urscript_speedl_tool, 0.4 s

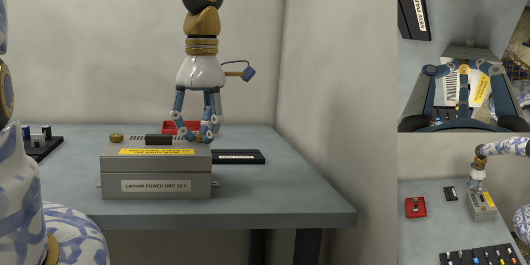R 6 176 632, 0 100 0, -37 0 -93, 19, tips 0 -17 146, 16 9 147, -15 9 146. Base. Camera 274, 0 26 96, 100 -2 0

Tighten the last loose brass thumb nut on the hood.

speedl(in_tool([-0.001, 0.000, -0.001, 0.00, 0.00, -0.38]), a=5)
rq_move(219)
set_thumb([0.000, -0.028, 0.011])
set_index([0.033, 0.022, 0.018])
set_middle([-0.029, 0.021, 0.016])
set_base([0.000, 0.000, 0.000])
